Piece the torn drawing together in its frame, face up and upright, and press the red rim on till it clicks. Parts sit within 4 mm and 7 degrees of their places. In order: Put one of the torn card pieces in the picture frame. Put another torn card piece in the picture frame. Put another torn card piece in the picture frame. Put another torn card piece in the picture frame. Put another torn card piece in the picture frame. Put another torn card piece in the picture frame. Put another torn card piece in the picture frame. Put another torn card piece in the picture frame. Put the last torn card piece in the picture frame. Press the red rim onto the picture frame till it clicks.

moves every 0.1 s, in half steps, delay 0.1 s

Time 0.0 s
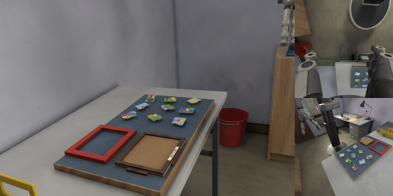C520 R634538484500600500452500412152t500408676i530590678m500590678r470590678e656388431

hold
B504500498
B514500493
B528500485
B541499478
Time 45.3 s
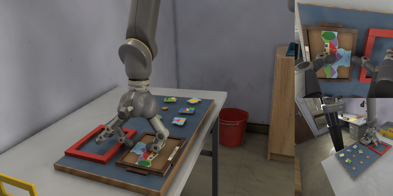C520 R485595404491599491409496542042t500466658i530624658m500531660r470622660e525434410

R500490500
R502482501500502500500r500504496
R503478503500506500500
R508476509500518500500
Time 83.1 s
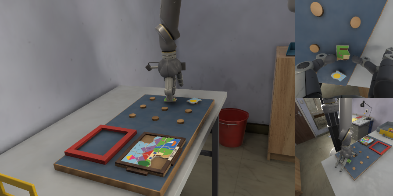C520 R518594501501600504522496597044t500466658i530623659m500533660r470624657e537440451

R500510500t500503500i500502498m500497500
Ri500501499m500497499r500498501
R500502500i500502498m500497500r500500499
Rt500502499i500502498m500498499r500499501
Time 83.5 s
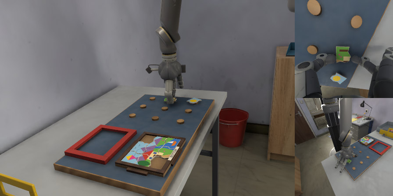C520 R518596501501600504522496597040t500467658i530622660m500531660r470624658e537442452

Rt500503500i500503497m500497500r500502499
Rt500501500i500503497m500498500r500499501
Ri500501499r500496504
Ri500504496r500500499
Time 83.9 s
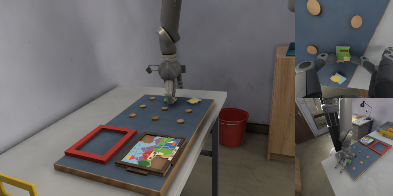C520 R518596501501600504522496597035t500470658i530620661m500528660r470623658e537442452

Rt500501500i500502498m500498500r500498501
Ri500505496m500499500r500502498
Ri500503497m500498499r500499501
Ri500502498r500497503
Ri500500499r500495504
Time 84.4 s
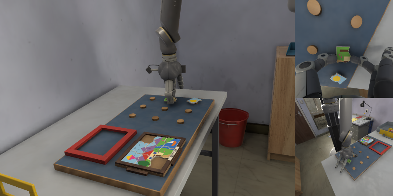C520 R518596501501600504522496597035t500470658i530620661m500527660r470622659e537442452

R500494500i500501499r500495504
R499488498m500498500r500496503
R499480496500498500500
R499474489498496499500
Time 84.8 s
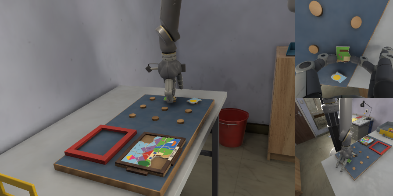C520 R518595500501600504522496597034t500470658i530616664m500527660r470617663e537441452

R496472472498490499500
R490474447501482498500
R487480417501472498500
R481488394500464500500
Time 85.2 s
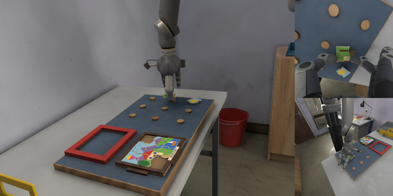C520 R516589492501600504512496599034t500470658i530616664m500527660r470616664e537434448

R479496379500460500500
R478500373500458500500
R476500368498456499500
R476500368498456499500
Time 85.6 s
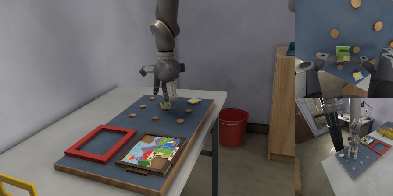C520 R511588465499600505481495598034t500470658i530616664m500527660r470616664e534427437

R478500369498456499500
R478500369500456500500
R477500371500456500500
R476500368498456499500
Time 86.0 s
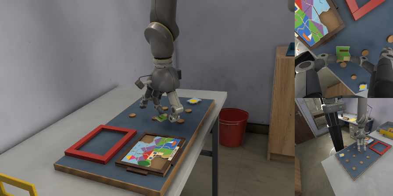C520 R506588436498600504449496586034t500470658i530616664m500527660r470616664e530424421

R476500368498456499500
R479502371500456500500
R480504375500458500500
R479508386500462500500
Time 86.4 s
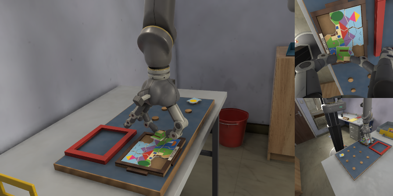C520 R501588407497600503423496563034t500470658i530616664m500527660r470616664e528423400

R482514410500470500500
R489516437498478499500
R494516465498486501500
R498516485
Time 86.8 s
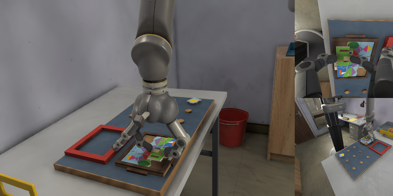C520 R498591389497600502411496546034t500470658i530616664m500527660r470616664e528427385

R499512496500498500500
R498508499
hold
hold
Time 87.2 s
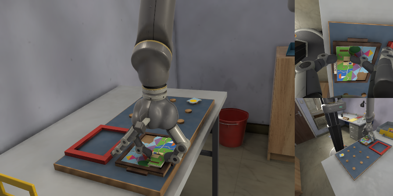C520 R498594388497600502410496544034t500470658i530616664m500527660r470616664e528429384

hold
R502500501502502501500
R502502501504502499500
R502506501t500502499
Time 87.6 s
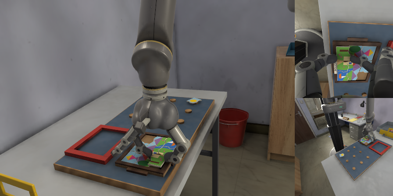C520 R498594388497600503411496545034t500470658i530616664m500527660r470616664e528429383

R500506500
R499504502
hold
hold
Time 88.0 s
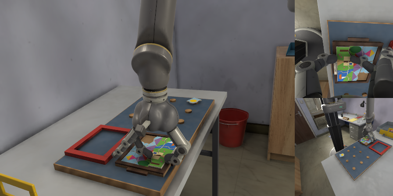C520 R498595388497600504411496545034t500470658i530616664m500527660r470616664e528431381

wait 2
R498498501
hold
Rr500501500
hold
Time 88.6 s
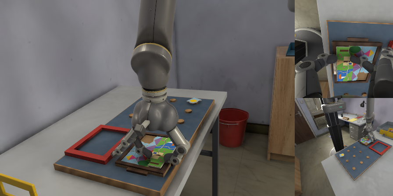C520 R498595388497600504411496545034t500470658i530616664m500527660r470616664e528431381

hold
Rt500501500i500502498m500499500
Rt500500499i500501500m500499500r500500499
Rt500498500m500502500
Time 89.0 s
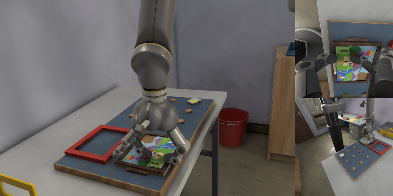C520 R498595388497600504411496545034t500470658i530615665m500527661r470617664e528431381

Rt500497500i500501499m500503500r500503498
Ri500502499m500504500
Ri500505496r500509493
Ri500506495r500508493
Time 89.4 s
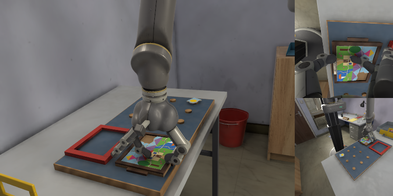C520 R498595388497600504411496545040t500468658i530618663m500531661r470616664e528431381

Rm500500499r500505496
Ri500505496r500504497
Ri500504497
hold
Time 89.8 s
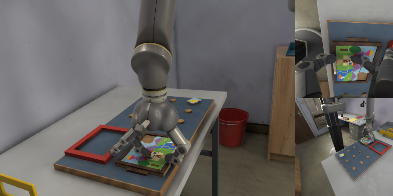C520 R498595388497600504411496545041t500467658i530623659m500531660r470624658e528431381

Rr500501499
Ri500501499r500502498
R500498500
R500494500
R501486502i500502498r500503497
R503480505
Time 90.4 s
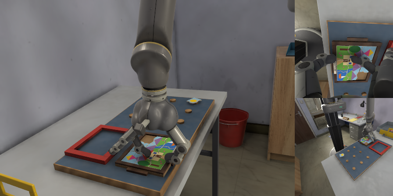C520 R498594388497600504411496545041t500467658i530623659m500531660r470623659e528430381

R508478517501502498500t500499500m500501500
R517478536501504498500
R526480562500508500500
R537488588500510500500
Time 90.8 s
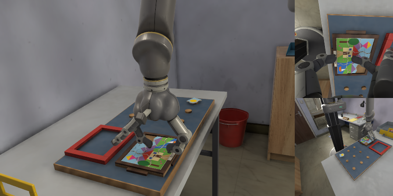C520 R500589394498600504412496547042t500466658i530623659m500531660r470622659e529426384

R542494606499512502500
R548498616498514499500
R551498619498514499500
R550500621500514500500
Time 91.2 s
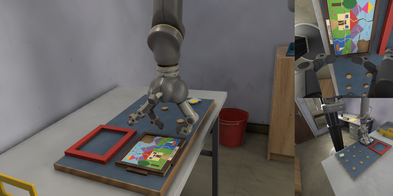C520 R510588417498600504417496555042t500466658i530623659m500532660r470622659e529422404

R550500621500514500500
R549500618500512500500
R549500620500514500500
R550500621500514500500
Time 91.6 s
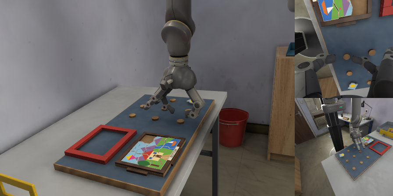C520 R520588444497600504423496563042t500466658i530623659m500532660r470622659e534421430

R550500621500514500500
R551500619499514502500
R550502616499514502500
R545508611500512500500
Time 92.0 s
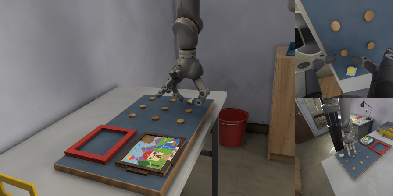C520 R532588470497600504430495571042t500466658i530623659m500532660r470622659e546421452

R537512594500510500500
R529516571500508500500
R520516545500506500500
R510512522
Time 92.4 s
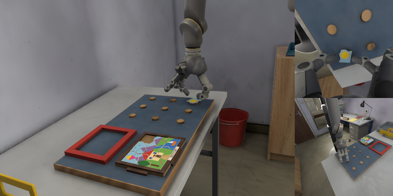C520 R539591489498600503435496576042t500466658i530623659m500532660r470622659e556425467

R502506507
hold
hold
R500500500
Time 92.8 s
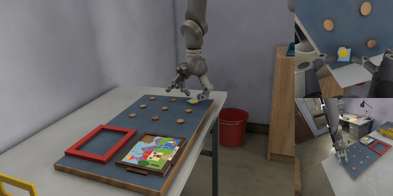C520 R540592491497600503436496576042t500466658i530623659m500532660r470622659e557427469

hold
R500502500
R500506500
R500510500
R500514500
R500514500
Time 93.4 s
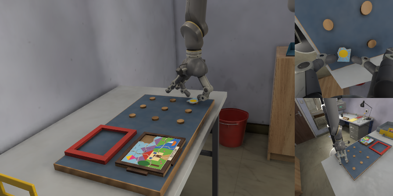C520 R540593491497600503436496576042t500466658i530623659m500532660r470622659e557428469

R500512500
R500508500t500502500i500502498m500499500r500502498
Ri500499500m500498500r500499500
Ri500502498m500499500r500502498
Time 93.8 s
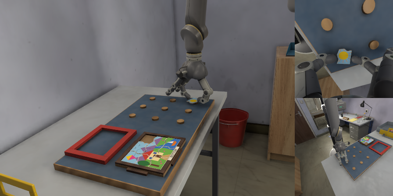C520 R540596491497600503436496576042t500466658i530623659m500532660r470622659e557431470

R500500500t500502500i500501499m500498500r500502498
Rt500501500i500505496m500499500r500505495
Rt500501500i500502498m500498500r500503497
Rt500499500i500504496m500500501r500505495
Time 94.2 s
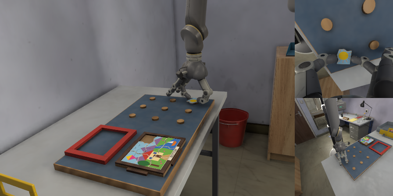C520 R540596491497600503436496576038t500468658i530620661m500530660r470619662e557431470

Rt500501500i500501499m500498500r500504496
Rt500503500i500503498m500497500r500506494
Rt500501499i500500501m500498499r500505495
Rt500501499i500497502m500498499r500504497
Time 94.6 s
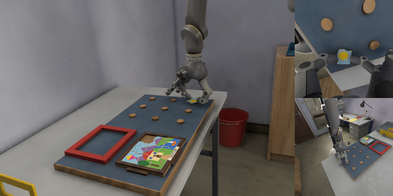C520 R540596491497600503436496576034t500470658i530625657m500527660r470618662e557431470

Ri500500499m500499500r500506495
Ri500499501m500498500r500504496
Rt500501500i500497503r500501499
Rr500498501
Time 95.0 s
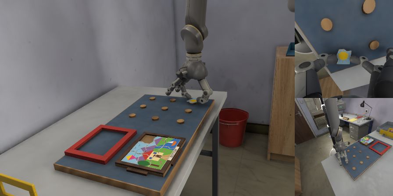C520 R540596491497600503436496576034t500470657i530623659m500527660r470622660e557431470

Ri500494504r500495504
R500498500i500496503m500498499r500495504
R500492500i500497502r500496503
R499484498t500502500
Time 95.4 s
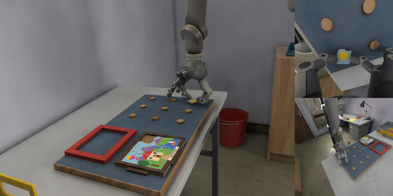C520 R540596491497600503436496576034t500470658i530616664m500527660r470617663e557431470

R497476495
R492472485500498500500
R480472469501494498500
R464476450503492497500
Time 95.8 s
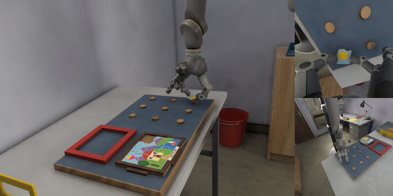C520 R539590489497600503435496576033t500470658i530615664m500527660r470615664e557426468

R452484430503488497500
R441494414503486497500
R438498405503484497500
R435500402504482495500
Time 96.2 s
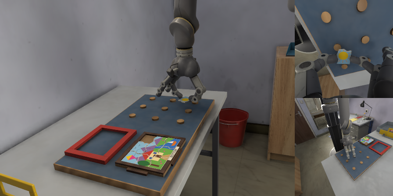C520 R527588472499600505428496569033t500470658i530615664m500527660r470615664e546423454

R435500402504482495500
R433500401505484497500
R435500402505484497500
R435500400503484497500
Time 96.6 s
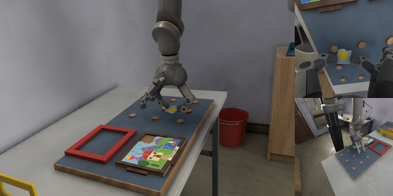C520 R513588451501600509419496559033t500470658i530615664m500527660r470615664e533423430

R435502402505484497500
R438504405505482497500e479518386
R441506410505484497500e486522396
R447510422502486499500e491526416
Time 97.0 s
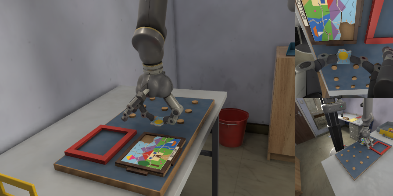C520 R499588429502599512412496548033t500470658i530615664m500527660r470615664e527426405

R460514443502490501500e494524440
R475516464502494501500
R489516482
R495514494
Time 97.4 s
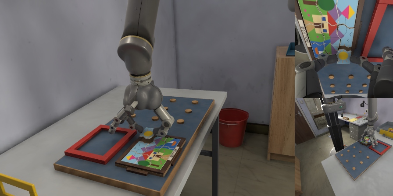C520 R491591418502599514410496542033t500470658i530615664m500527660r470615664e526432391

R500510500
R500506500
hold
hold
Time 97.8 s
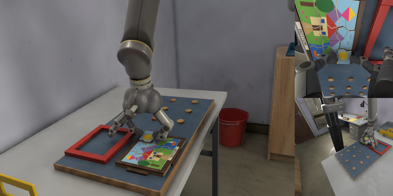C520 R491593417502599514410496542033t500470658i530615664m500527660r470615664e525434390

hold
R501502502502500499500
R501504502505502497500
R502506501505502497500
R499506502
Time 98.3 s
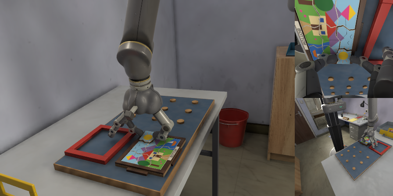C520 R491594418503599515410496543033t500470658i530615664m500527660r470615664e525435388

R499504502i500501500
Rr500501500
hold
Ri500502498m500498500
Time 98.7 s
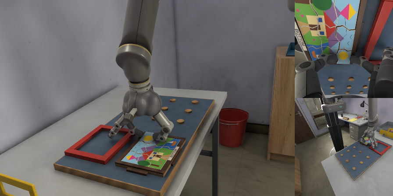C520 R491595418504599517410496543033t500470658i530617664m500527660r470616664e525437387

Ri500503497r500503498
hold
Ri500499501
hold
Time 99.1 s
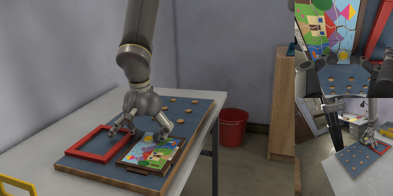C520 R491595418504599517410496543033t500470658i530619662m500527660r470618663e525437387

R498500499
R499500498
R499500498i500501499m500498499
hold
